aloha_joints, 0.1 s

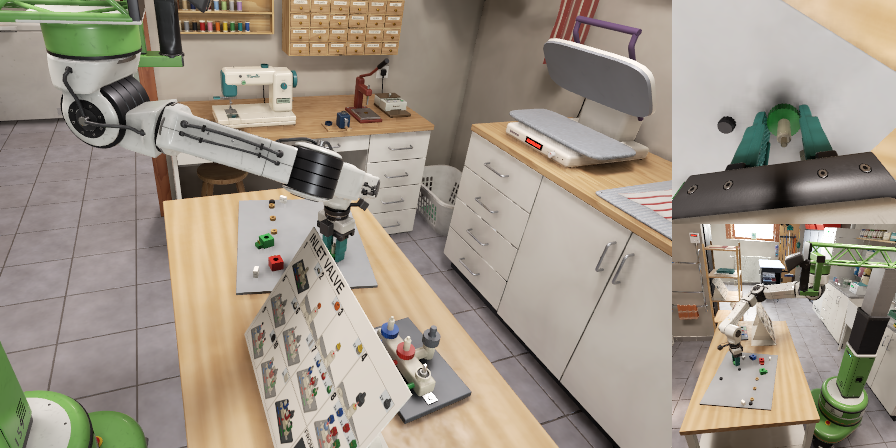R joints 27 80 -117 79 -96 62 26, 808 115 22, 0 0 -100, 49 -87 0, 37. Torso joints 564. Base. Camera 466 -865 769, 28 80 -53, 95 -29 7
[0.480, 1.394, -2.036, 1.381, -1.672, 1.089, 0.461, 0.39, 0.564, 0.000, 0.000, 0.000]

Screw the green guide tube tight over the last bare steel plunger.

[0.484, 1.408, -2.031, 1.395, -1.666, 1.097, 0.465, 0.00, 0.564, 0.000, 0.000, 0.000]
